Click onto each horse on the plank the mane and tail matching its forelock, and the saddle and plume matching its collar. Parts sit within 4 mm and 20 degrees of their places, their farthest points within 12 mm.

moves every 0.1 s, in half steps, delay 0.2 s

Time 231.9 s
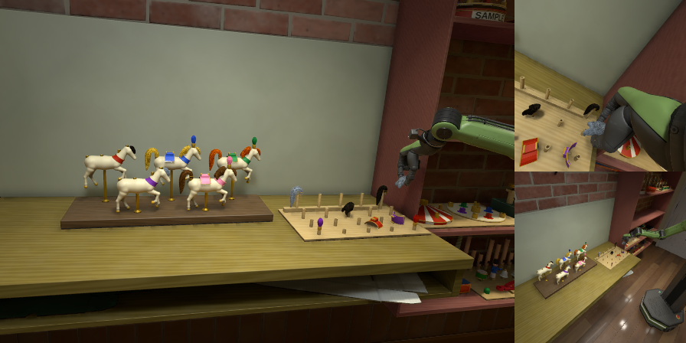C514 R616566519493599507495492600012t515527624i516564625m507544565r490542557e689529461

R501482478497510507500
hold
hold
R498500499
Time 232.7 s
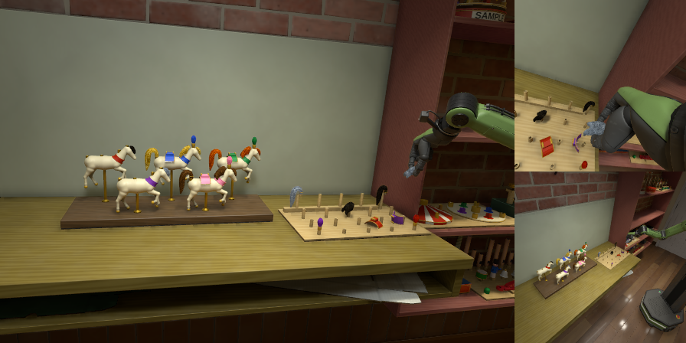C514 R617557509484599507508494600012t515527624i516564625m507544563r490542556e692530460

B516500509
B525500515
B533501519
B541501524
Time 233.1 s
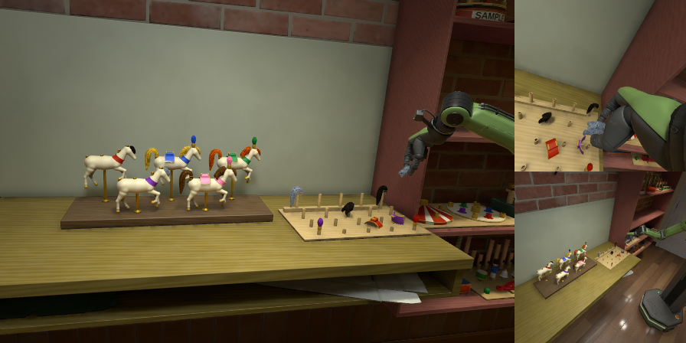C514 R611557509484598507507494600012t516527624i516564625m507545562r490543555e688530461

B549501527
B555501529
R496500500 B560502533
B565502536
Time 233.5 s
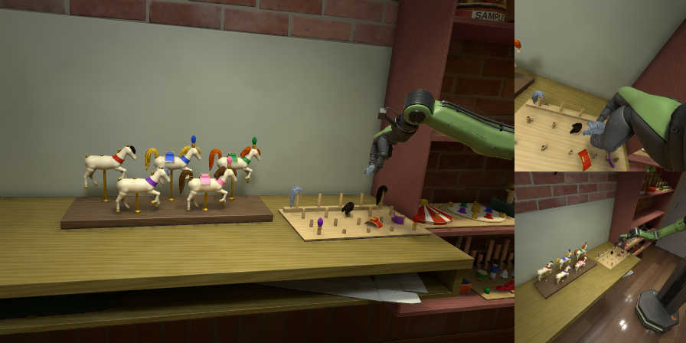C514 R587557508484598506501494600012t516527624i516564625m507545562r490543555e666530465

B569502538
B571503539
B573503541
B573503539
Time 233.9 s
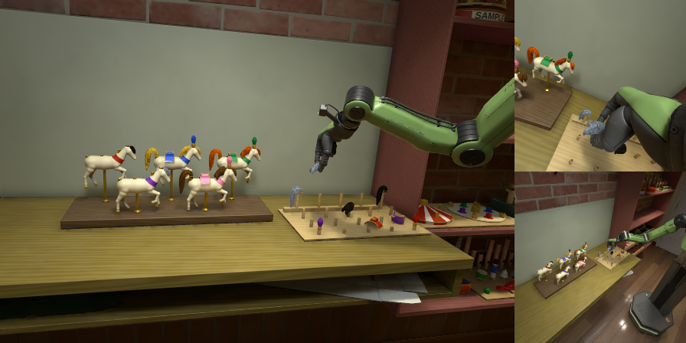C514 R541557502483599503489495599012t516527624i516564625m507545562r490543555e629530468

B573503538
B571503539
B569503537
B565502534
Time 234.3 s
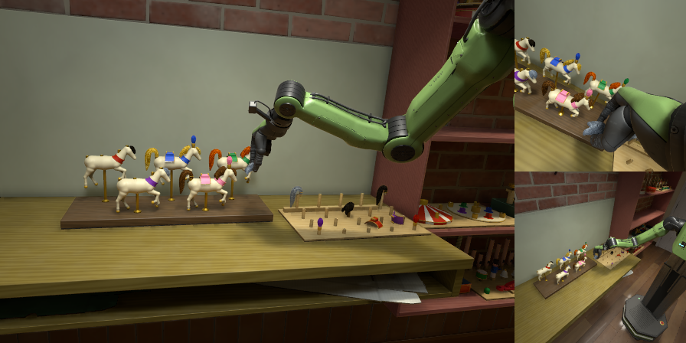C514 R495557490483599501477495597012t516527624i516564625m507545562r490543555e587530467

B560502532
B554502529
B548502527
B541501521
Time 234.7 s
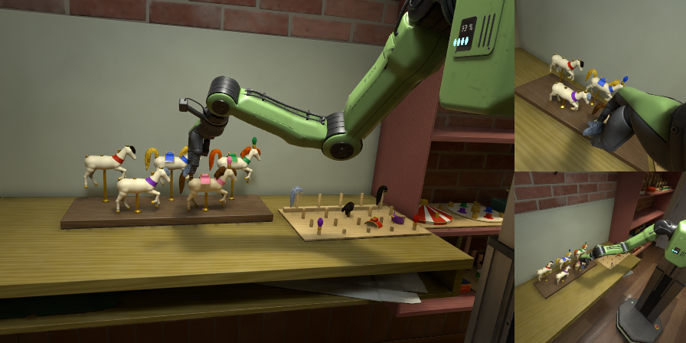C514 R461558477483599500469495595012t516527624i516564625m507545562r490543555e550530462

B533501516
R506498501 B525501513
B516501509
B507500504
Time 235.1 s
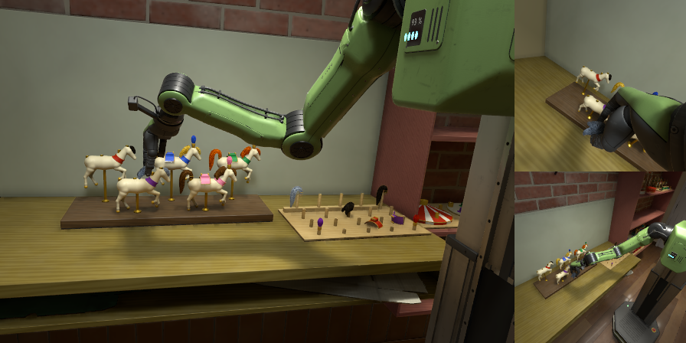C514 R435558465483599499462495592012t516527624i516564625m507545562r490543555e526530456

hold
R504498502
hold
hold
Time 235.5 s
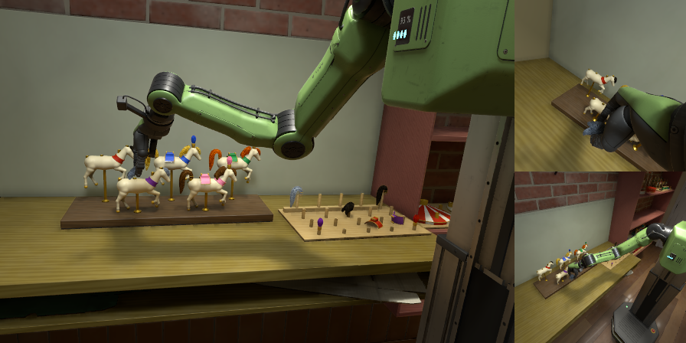C514 R432557463483599499461494592012t516527624i516564625m507545562r490543555e521530455

R496498518502504496500 B500500500
R498494540505506494500
R498490567508510491500
R497490585509514488500
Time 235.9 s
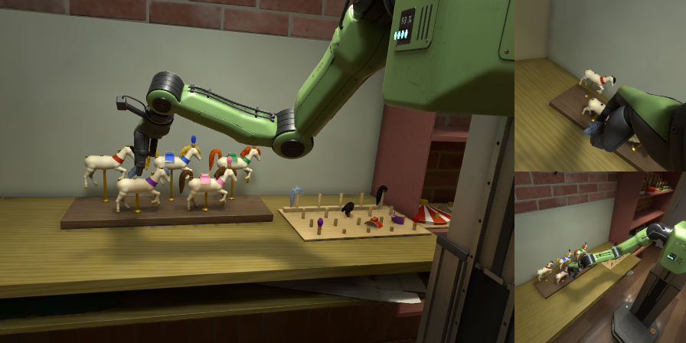C514 R432557466485599500462494592012t516527624i516564625m507545562r490543555e521530455

R494488595509516486500
R496492594507516487500
R498502590504514489500
R501514577501512492500
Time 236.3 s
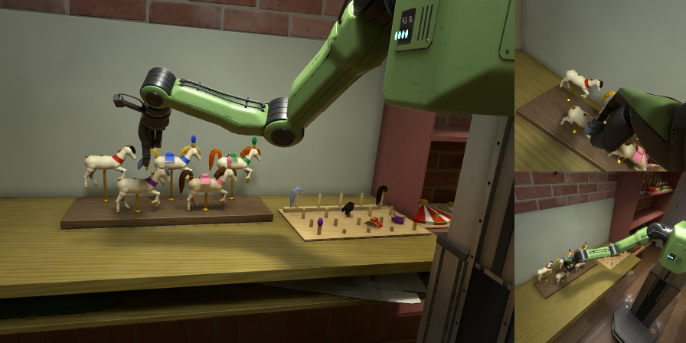C514 R431555483494600507471491595012t516527624i516564625m507545562r490543555e516524459

R502524549
R503530520
R502526503500498500500
R502520499
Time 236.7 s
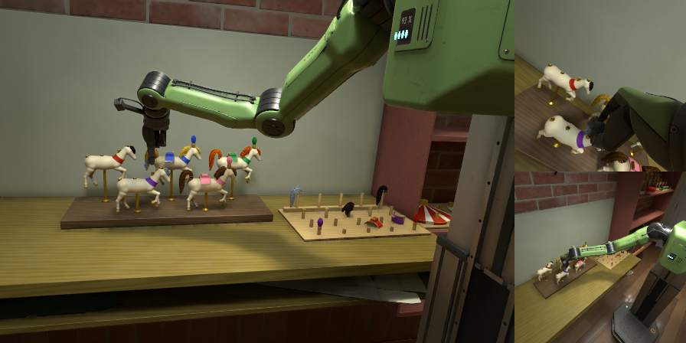C514 R431559497500600508477492597012t516527624i516564625m507545562r490543555e511519461

R502518499500498500500
R502516499
R500514500500498500500
R500514500
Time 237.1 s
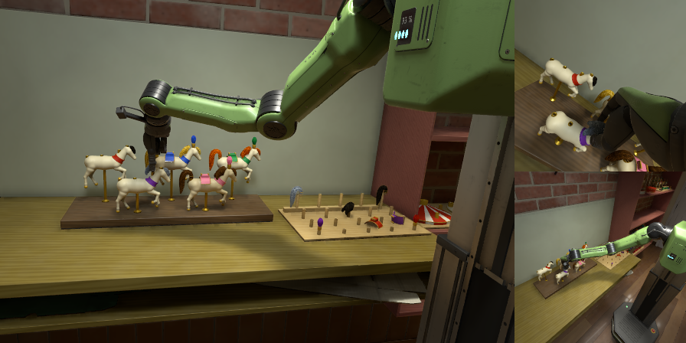C514 R431563497499600508476493597014t516526624i516565625m507545562r490543555e512520460

R500514500
R500514500498500501500
hold
R499502498
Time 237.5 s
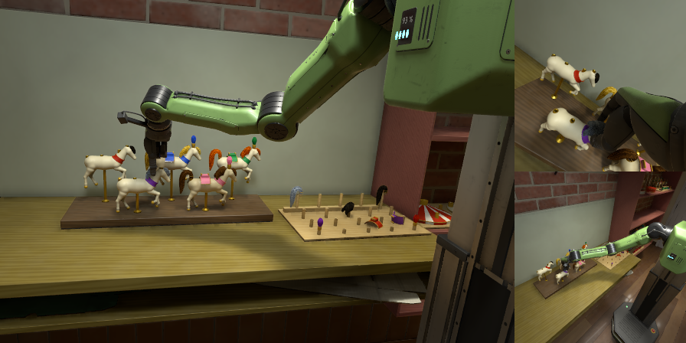C514 R431566497499600507475493597014t516526624i516565625m507545562r490543555e512521460

R499502498500498500500
hold
Rt502509498i501490498
Rt501503499i500497499
Rt500499500i500501500
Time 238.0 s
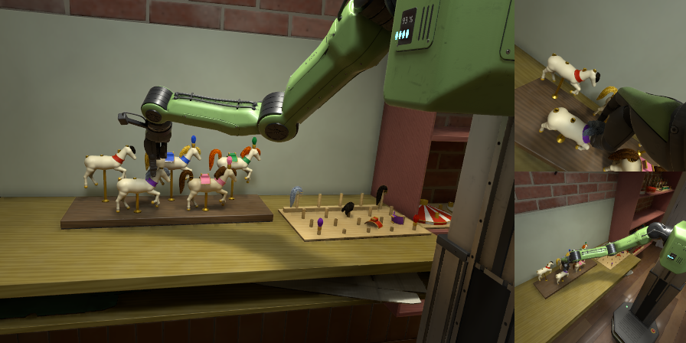C514 R431567497499600507474493596014t515526624i516565625m507545562r490543555e513521460

Rt500498500i500502500
Rt500497500i500503500
Rt500496500i500504500
Rt500495500i500507500m500499505r500498504
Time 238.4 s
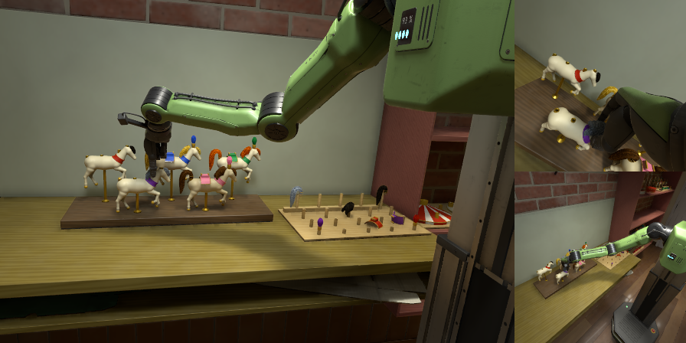C514 R431567497499600507474493596017t515524624i515567625m507545562r490543555e513522460

Rm500498507r500497506
Rm500499509r500497507
Rr500499506
R500496500m500500505r500500504
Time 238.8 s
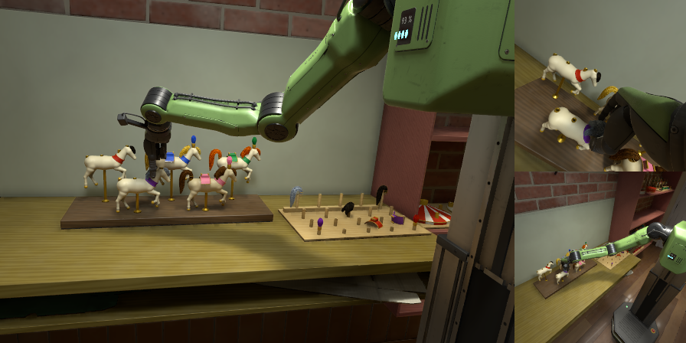C514 R431567497499600507474493596024t515520624i515574626m507544566r490541559e513522460

R500486500502502499500r500500503
R502474499
R502478499503500500500
hold
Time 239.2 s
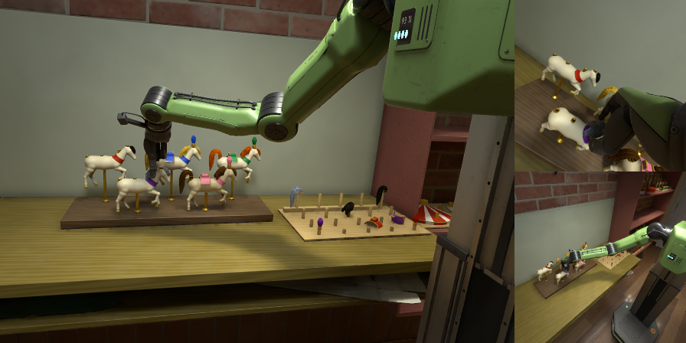C514 R431566497499600507475493596025t515519624i515575626m507543574r490540565e512521460

hold
hold
Rt501505500i500495500
hold
Rt500505500i500495500
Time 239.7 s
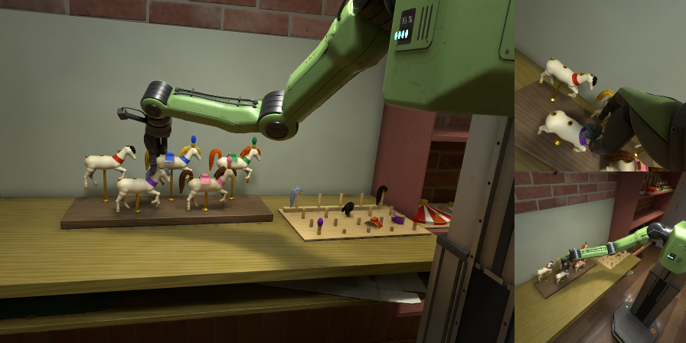C514 R431563497499600508475492596025t515519624i515575626m507543574r490540566e513521461

Rt500504500i500494500
Rt500504500i500494500
Rt500504500i500494500
Rt500504500i500494500
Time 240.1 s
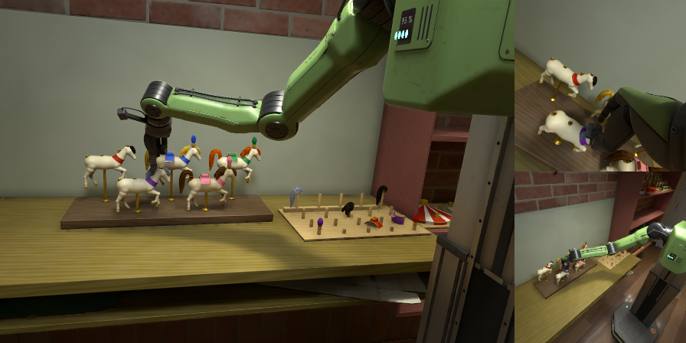C514 R431563497499600508475492596018t515524624i515570626m507543574r490540566e513521461

Rt500504500i501494500
Rt500499500i500496500
Rt500505499i501494498
Rt501508498i501493497m500500497r500500497
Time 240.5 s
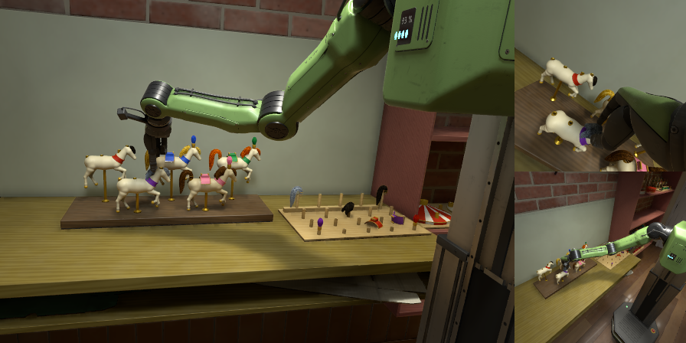C514 R431563497499600508475492596010t515528625i515563626m507543574r490540566e513521461

R500500500
R501506502t501509498i501493498m500500497
R502518506t500509498m500500497r500500497
R503528508m500500497
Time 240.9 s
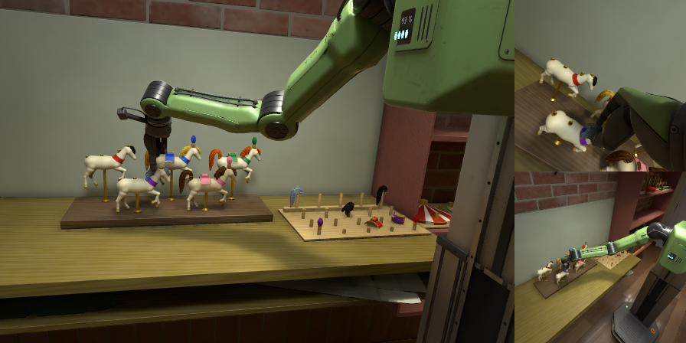C514 R431563497499600508475492596009t515528624i516561625m507543573r490540564e513521461

R504536512497500500500m500500497r500501498
R505540514t501508498i501492498
R505540514
hold
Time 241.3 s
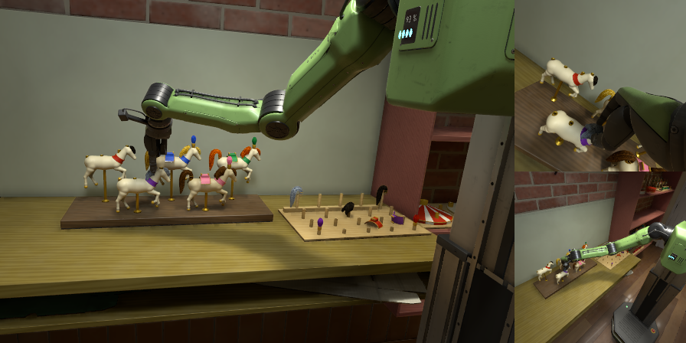C514 R431564497497600508474491596009t515528624i516560625m507543568r490540561e512521460

Rt501509499m500500501
hold
R508528507
R507508502502500496500
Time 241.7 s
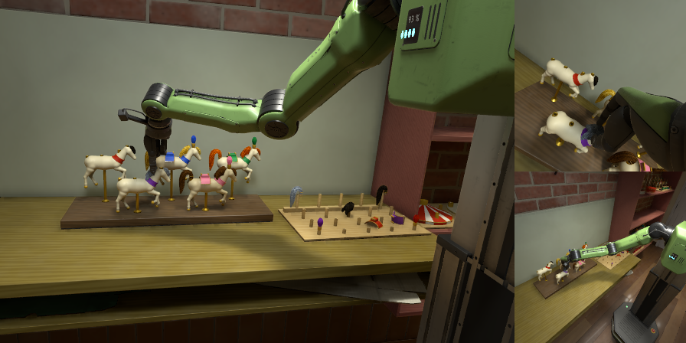C514 R431564497497600508475492596010t514527624i516559625m507543568r490541560e512521460

R507498500
R506500501
Ri501493498
hold
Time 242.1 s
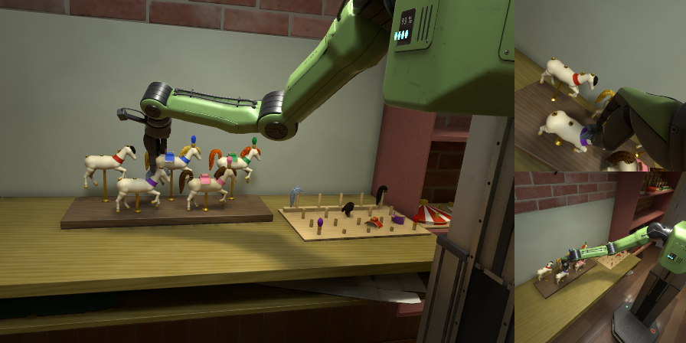C514 R431564497499600508475492596008t515528624i516560625m507543569r490541560e513521460

R503502500
Rt500503499i501496499
Rt500499500i500499500
Rt500498500i500501500
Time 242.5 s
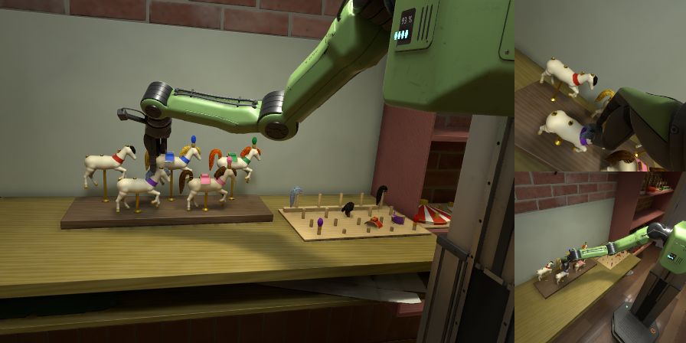C514 R431564497499600508474492596008t515529624i516560625m507543569r490541560e513521461

R503502500t500497500i500503500
R503502500500502500500t500496500i500504500
Rt499492500i499510500m500500501r500500501
Rt499489500i499514499m500500502r500499503
Rt499494500i499510499r500499504
Rt500499500i500504500m499500504r500500504
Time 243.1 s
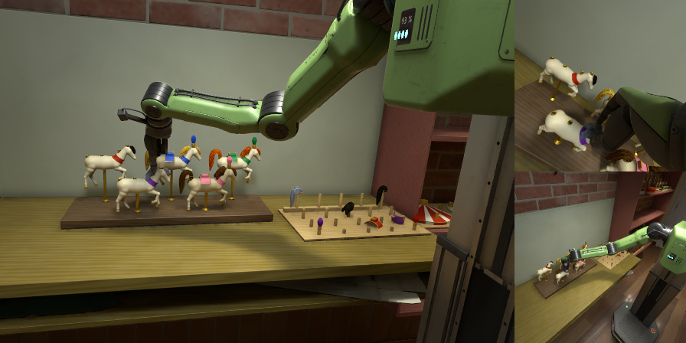C514 R432564497499600508475492597014t516525624i516564626m507543569r490541560e513521461

hold
R499490498m500500503
R499472498502500499500i500499500
R496450498503498498500
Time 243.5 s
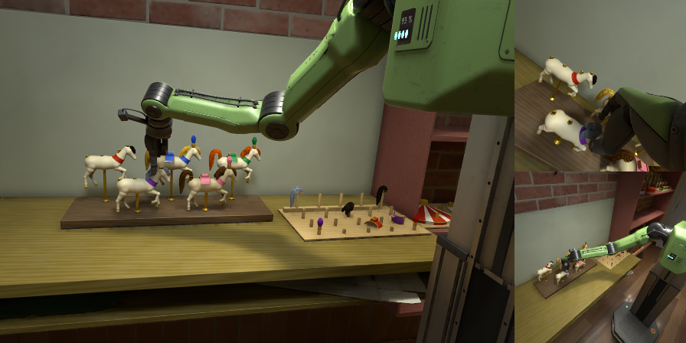C514 R432564497499600508475492597026t515519624i515575625m506543573r490540565e513521461

R494434495505496496500
R490436493505494496500
R488448491504492499500
R490468493502492499500
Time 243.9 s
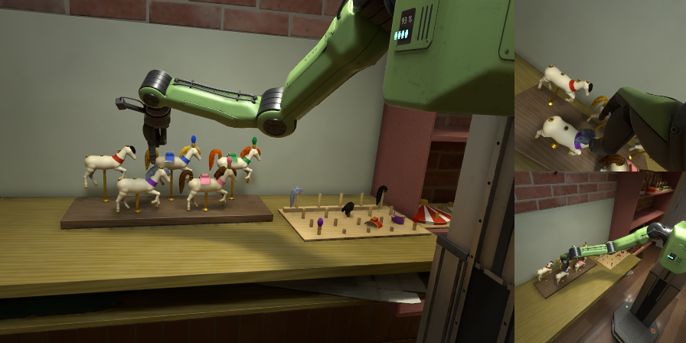C514 R431555497500599510474490596025t515519624i515575625m507543574r490541565e512519462

hold
R499498498
R500500500500500500500
hold
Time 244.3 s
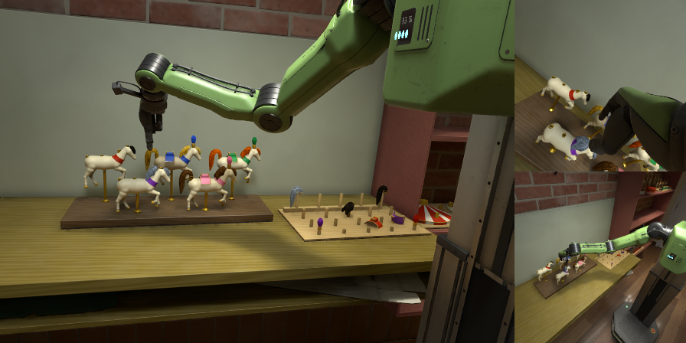C514 R429547496501599512469489594025t515519624i515575625m507543574r490541565e510517462

B497500499
B490500495
B478500490
B466500485
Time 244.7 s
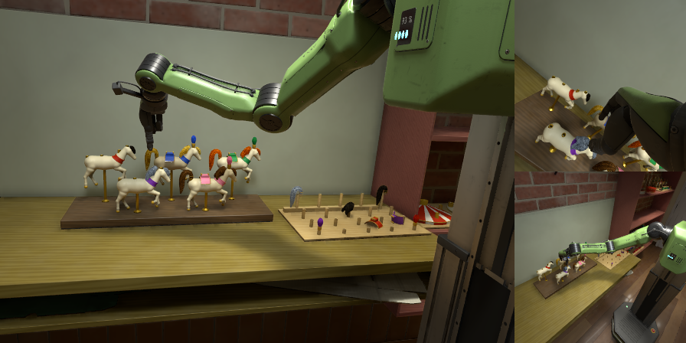C514 R430547496501599512469489594025t515519624i515575625m507543574r490541565e510517462

B455501480
B447501476
R506498501 B440501474
B435502473
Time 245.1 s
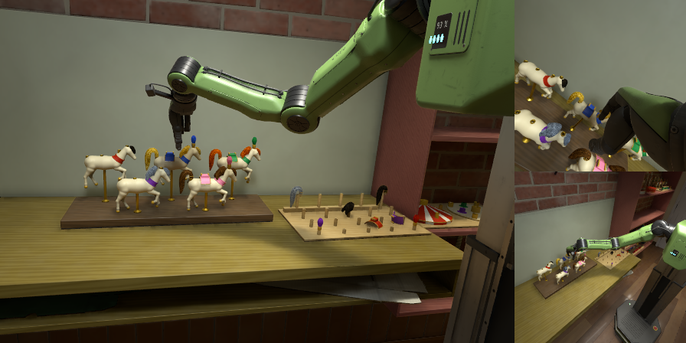C514 R451547505502599512474489596025t515519624i515575625m507543574r490541565e526517467

B432502469
B432502470
B433502472
B437502473
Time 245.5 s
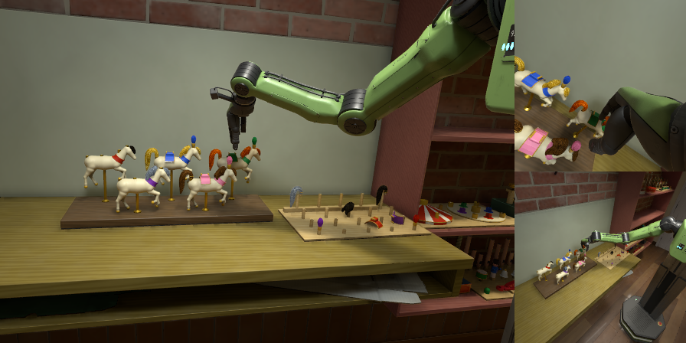C514 R490547518503599512482488598025t515519624i515575625m507543574r490541565e561517474

B443501476
B452501480
B461501483
R494502498 B472501487
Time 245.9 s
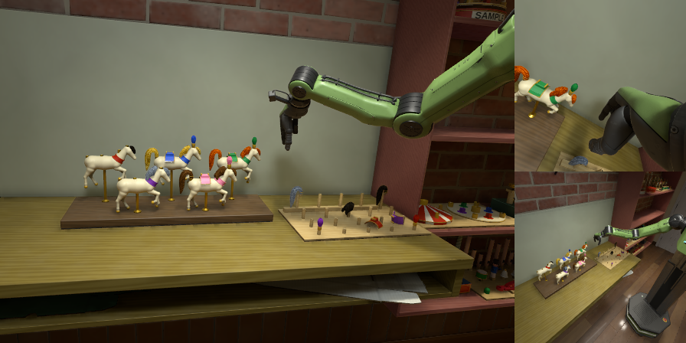C514 R528547527503599512490488599025t515519624i515575625m507543574r490541565e596517478

B484500494
hold
hold
hold
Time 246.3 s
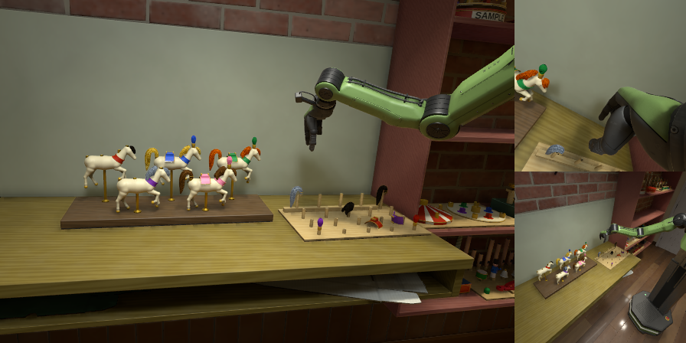C514 R543547530503599512493489599025t515519624i515575625m507543574r490541565e613517479

hold
hold
hold
hold
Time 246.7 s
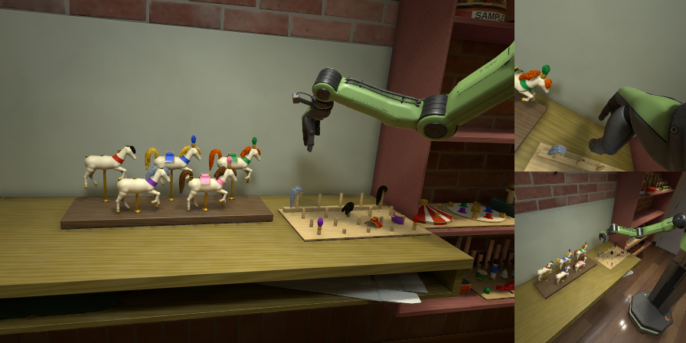C514 R542547530504599512493489599025t515519624i515575625m507543574r490541565e612517478

hold
R493524497498494499500
R489548494497488500500
R482576491497482500500
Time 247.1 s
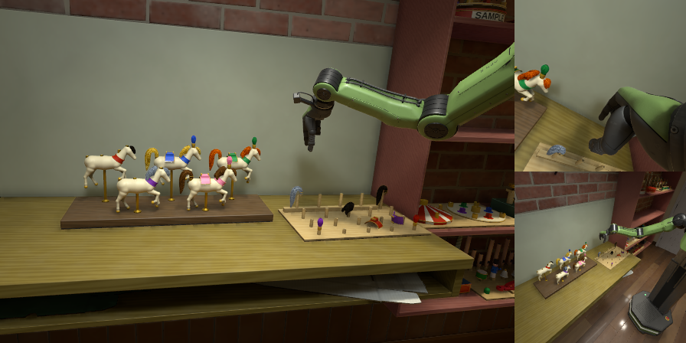C514 R542548530504599512492489599025t515519624i515575625m507543574r490541565e613517479

R476588491496480502500
R479578491496482502500
R487552494499486502500
R493526497
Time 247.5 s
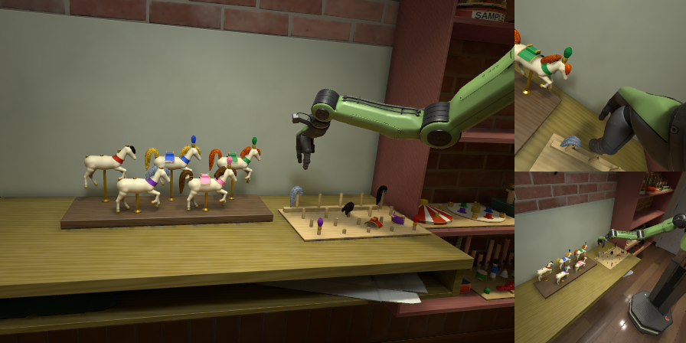C514 R538564528502600509480492598025t515519624i515575625m507543574r490541565e613521475

R497510497
R498502499
R498502499500500500500
hold
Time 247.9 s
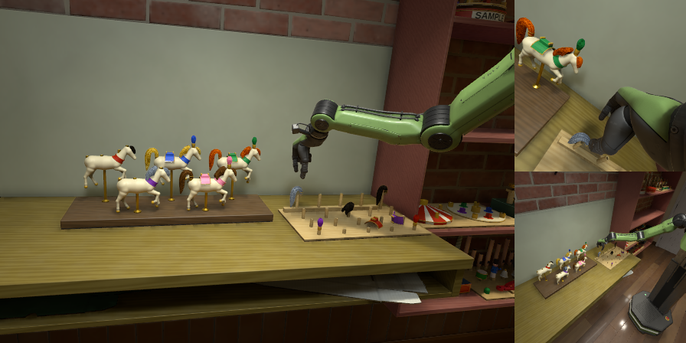C514 R537569528501600508475492597025t515519624i515575625m507543574r490541565e612523473

hold
hold
R500518500499500502500t500505500i500495500
R502538501497500503500
R503552500496500502500t500505500i500495500
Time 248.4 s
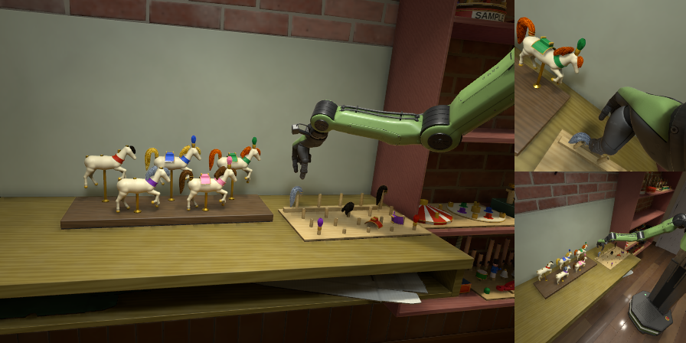C514 R536569528501600508475492597025t515519624i515575625m507543574r490541565e612523473

R502550501496498502500t500504500i500495500
R500538500497498503500t500504500i500495500
R500522500t500504500i500495500
R501510498t500504500i500495500
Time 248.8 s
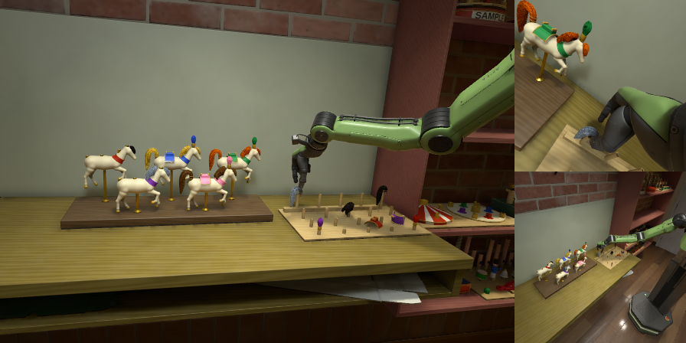C514 R537578528500600506475494597016t515525624i515569625m507543574r490541565e611524471

R500502500500500500500t500504500i500495500
R500500500t499504500i500495500
Rt500504500i501495500
Rt500505500i501494500
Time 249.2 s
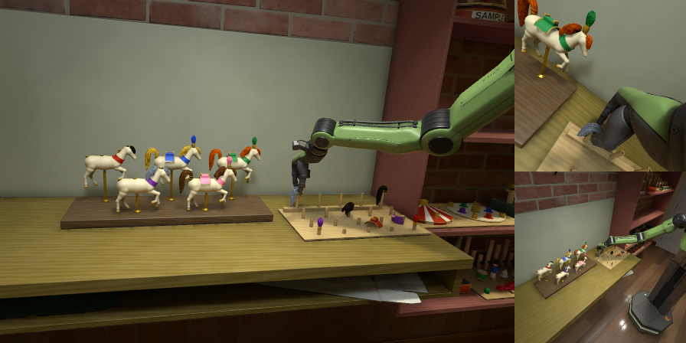C514 R537581528499600505474495596009t515530624i515563626m507543574r490541565e611525470

Rt500505500i501494500
R500498500t500502499i500497499
R500492500t501507498i501493497m500500499r500500499
R498482499501500498500t501511496i501489495m500500497r500500497
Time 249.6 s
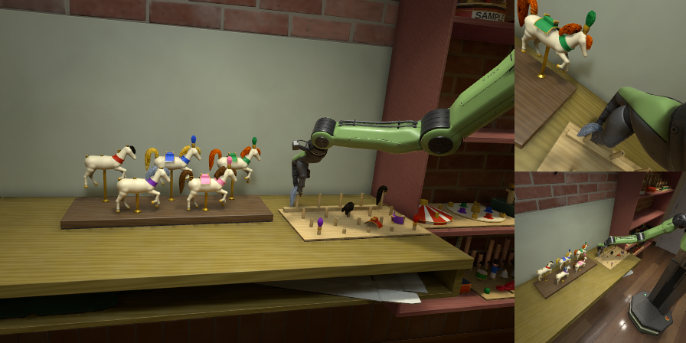C514 R537581528499600505474495596003t515533625i516558626m507543574r490541565e611525470

R498474499t501512496i502489496
R501468498501502498500t501513496m500500497r500500497
R503448500504504498500m500500497r500500497
R503430500504506495500m500500497
